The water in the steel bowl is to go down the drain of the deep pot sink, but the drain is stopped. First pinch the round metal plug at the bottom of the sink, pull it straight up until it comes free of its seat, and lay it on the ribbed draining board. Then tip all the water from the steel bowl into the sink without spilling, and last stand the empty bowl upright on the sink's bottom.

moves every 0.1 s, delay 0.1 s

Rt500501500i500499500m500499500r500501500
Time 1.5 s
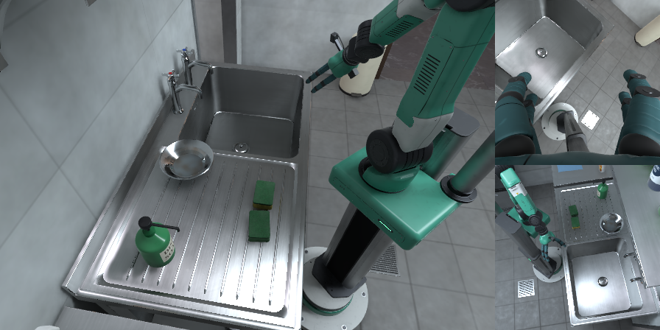C550 R570645473485580558585480549126t518426647i518574647m482574647r482426647e597542386

R497501503t500512500i500488500m500488500r500512500
R493502508499499501500
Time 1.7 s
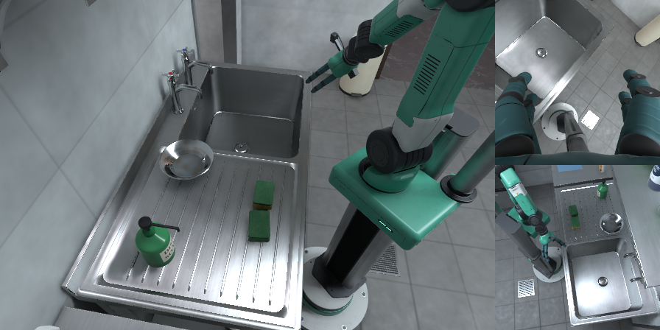C550 R570645473485580558585480549126t518427647i518573647m482573647r482427647e597542386

R485506517498498502500t500510499i500490499m500490499r500510499
R475510528498498503500t500506499i500490499m500490499r500510499
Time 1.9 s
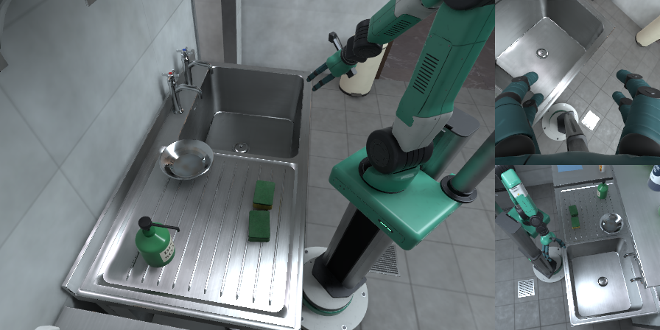C550 R568646475484580557585481550109t518437647i518562647m482562647r482438647e596542388

R467514536497497504500t500506500i500489500m500489500r500511500
R462518540497497504500t500506500i500488500m500488500r500512500
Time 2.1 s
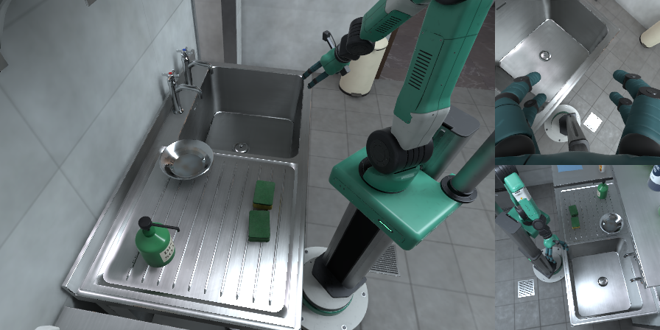C550 R563648481482581556584484551100t518441646i518557646m482557646r482443646e594542395

R461522540498496505500t500506500i500488500m500488500r500512500
R460525539498496505500t500507500i500488500m500488500r500512500
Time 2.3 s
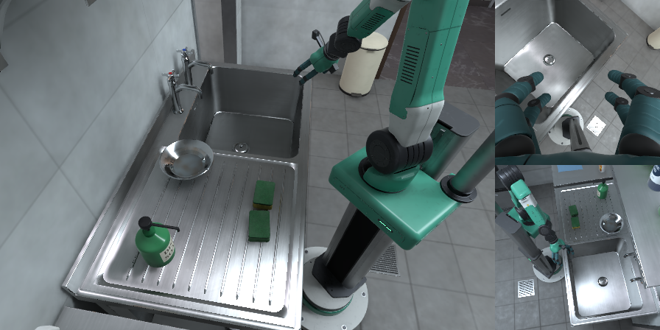C550 R555652489479582554584487553089t518445646i518550647m482550647r482451647e589544405

R460528538499497505500t500508500i500488500m500488500r500512500
R460530537499498504500t500509500i500495500m500495500r500505500
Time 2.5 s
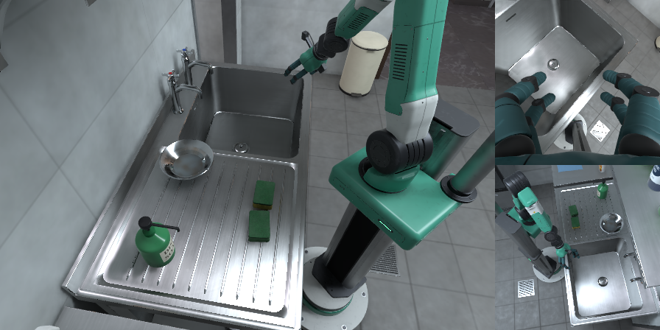C550 R548657496474582551582491556077t518449646i518542647m482542647r482458647e584548416

R461532534500498504500t500509500i500495500m500495500r500505500
R462535532500498504500t500509500
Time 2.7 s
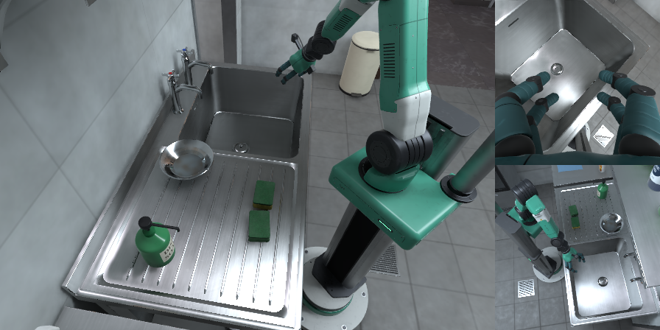C550 R540664503472582550582493557067t518455646i518538647m482538647r482462647e579553425

R463538530500498504500t500501500i500494499m500494499r500506499
R463541529500498504500t500509499i500483497m500483497r500517497
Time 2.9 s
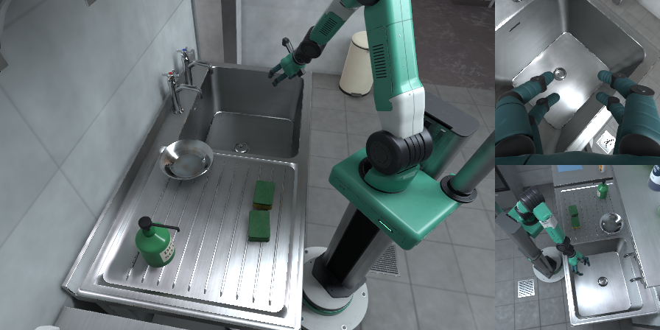C550 R532671509469581549581495558060t518461646i518536647m482536647r482464647e573559434

R464543526500498503500t500504500i500495500m500495500r500505500
R465545523500498503500t500513498i500489498m500489498r500511498
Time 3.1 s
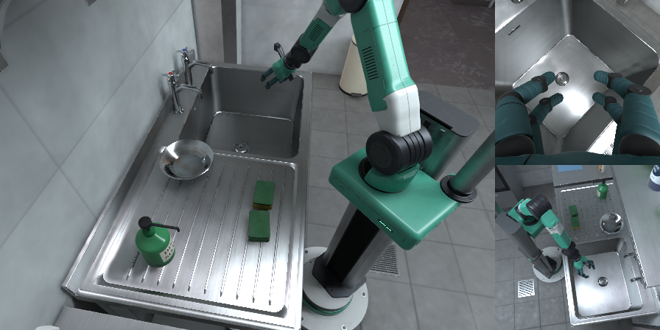C550 R525679514467581549581498559048t518464646i518528645m482528645r482473645e568566442

R467547521500499503500t500499501i500510502m500510502r500490502
R468550519501499503500
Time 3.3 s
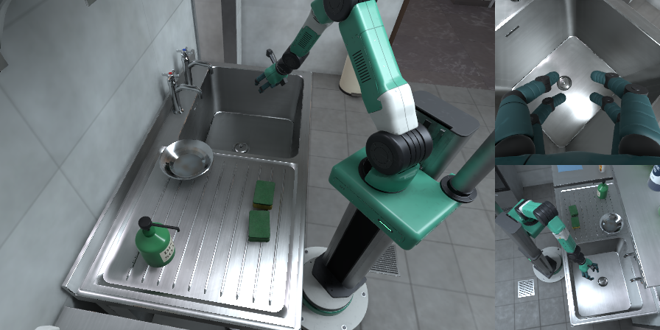C550 R518688519465580548580499560040t518469645i518525645m482525645r482475645e563574448

R470552516501499503500
R472554513501499503500t500498500i500504500m500504500r500496500
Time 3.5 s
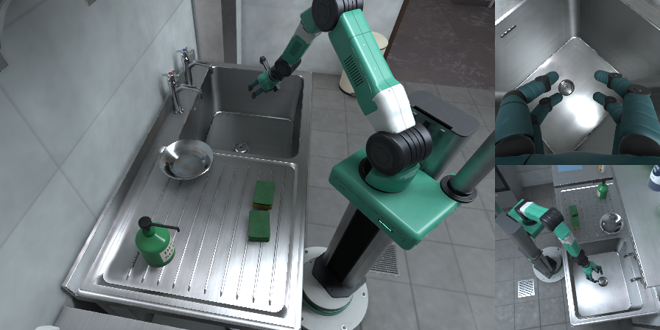C550 R512698522463580548580500560053t518465647i518534647m482534647r482466647e558583454

R474555510
R476556507502500502500
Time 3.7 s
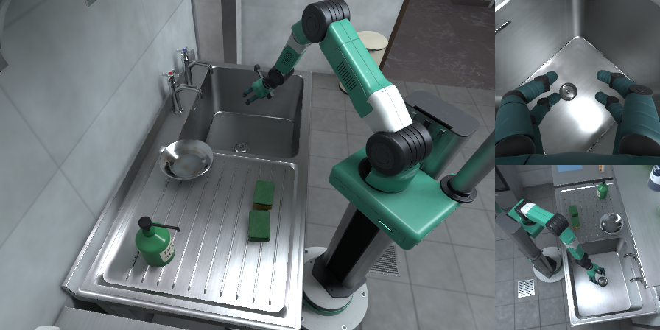C550 R507708525462579548579501561056t518464647i518536647m482536647r482464647e553593458

R478557504
R480559502502500502500
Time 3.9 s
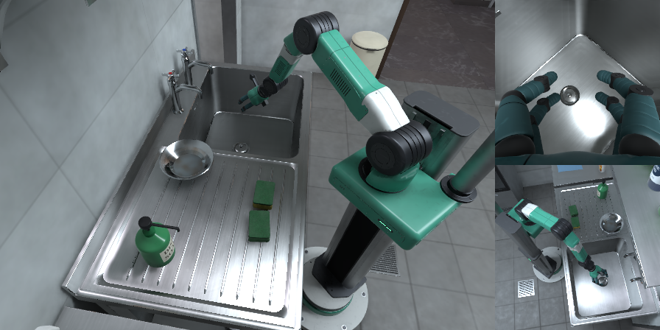C550 R502719526461578549579502561056t518464647i518536647m482536647r482464647e549603461

R483560499
R485561496502501501500
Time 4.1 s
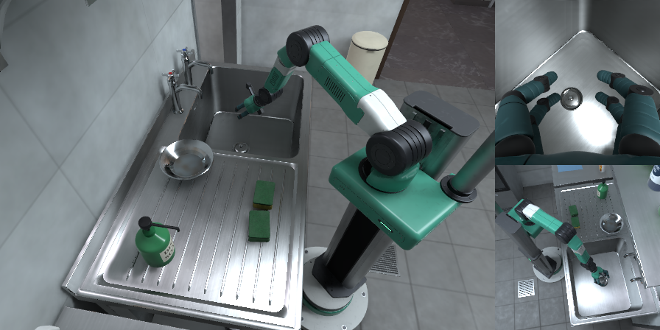C550 R498731526460577549579502561056t518464647i518536647m482536647r482464647e545614463

R488558494502501500500
R491554493502501500500
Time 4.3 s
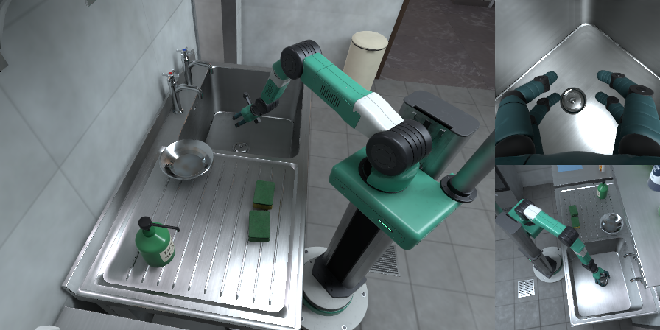C550 R495743525460577550580501561056t518464647i518536647m482536647r482464647e542626464

R495543493502500500500
R497531494
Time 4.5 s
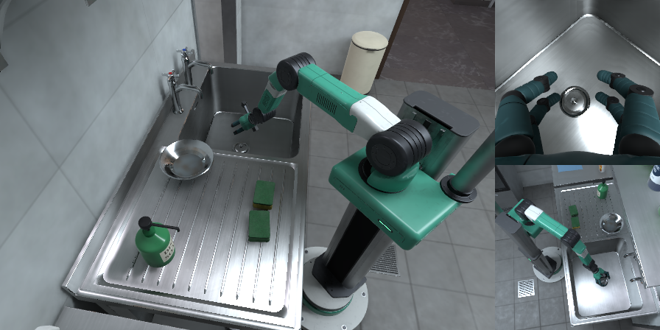C550 R494753524461576551580501560056t518464647i518536647m482536647r482464647e540636463

R499516496
R500507498
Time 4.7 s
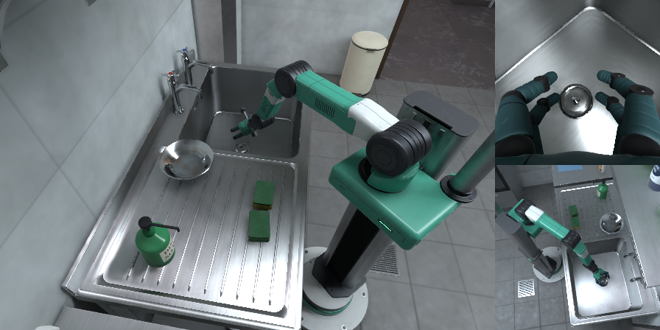C550 R493758523461576552580500560056t518464647i518536647m482536647r482464647e539642463

hold
hold
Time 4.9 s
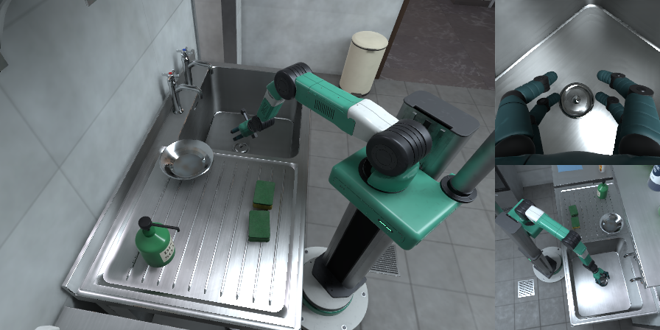C550 R493759523460576552580500560056t518464647i518536647m482536647r482464647e539644462

R500501500t500501500i500499500m500499500r500501500
R500505499t500505500i500495500m500495500r500505500
R499511498
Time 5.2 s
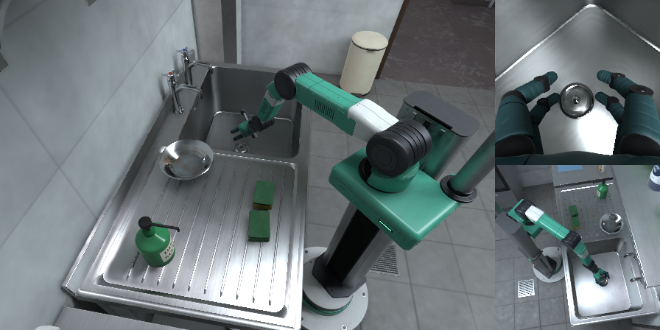C550 R493759523460576552580500560055t518465647i518535647m482535647r482465647e539644462

R498519497t500505500i500495500m500495500r500505500
R498526498t500505500i500495500m500495500r500505500
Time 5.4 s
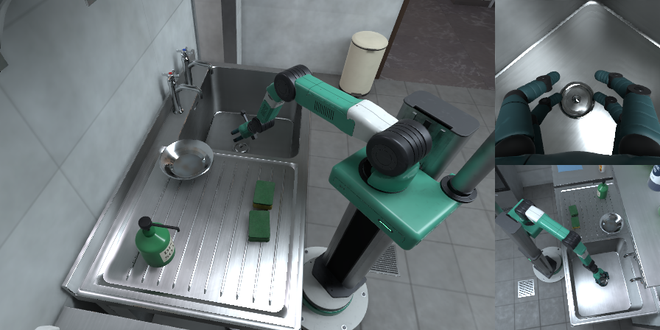C550 R493762522460576552580500560047t518469647i518531647m482531647r482469647e538648462

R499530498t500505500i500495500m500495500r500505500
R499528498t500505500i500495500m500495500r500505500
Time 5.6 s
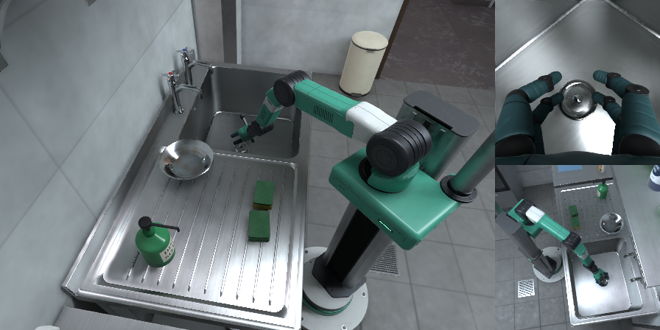C550 R493767522461576552580500560042t518471647i518529647m482529647r482471647e538651462

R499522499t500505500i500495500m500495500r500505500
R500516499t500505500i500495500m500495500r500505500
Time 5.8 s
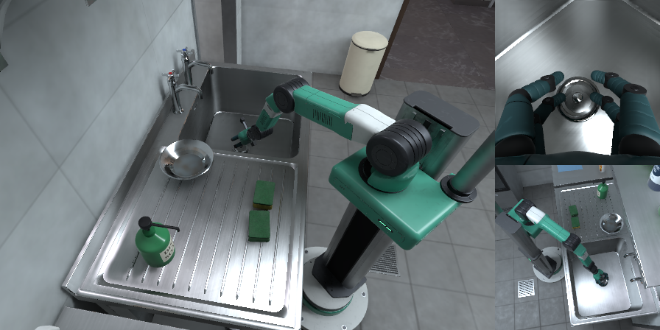C550 R492772522461576552580500560036t518475647i518526647m482526647r482474647e539657461

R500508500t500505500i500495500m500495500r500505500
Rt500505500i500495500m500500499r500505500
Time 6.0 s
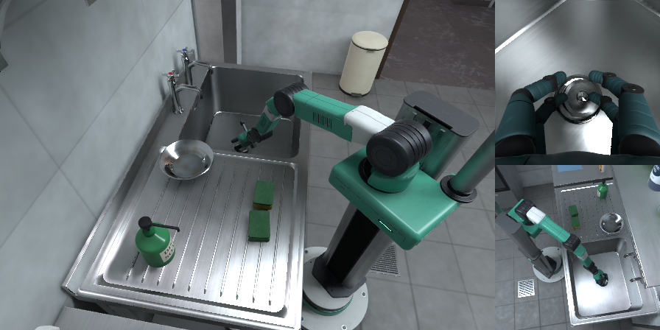C550 R492775522461576552580500560030t518478647i518523647m482525647r482477647e539661460

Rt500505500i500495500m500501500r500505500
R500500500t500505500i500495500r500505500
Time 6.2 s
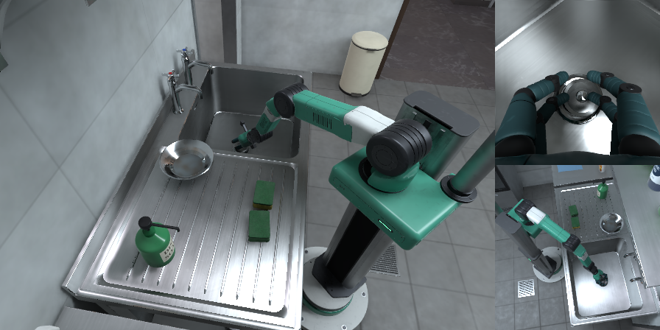C550 R492775522461576552580500560024t518481647i518520647m482524647r482480647e539661460

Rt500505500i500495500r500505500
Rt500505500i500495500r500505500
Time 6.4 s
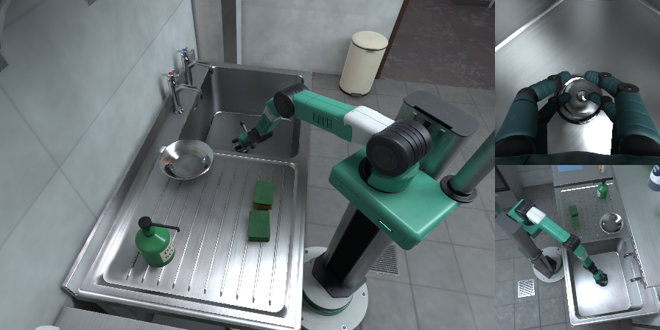C550 R492775522461576552580500560018t518484647i518518647m482525647r482482647e539662460

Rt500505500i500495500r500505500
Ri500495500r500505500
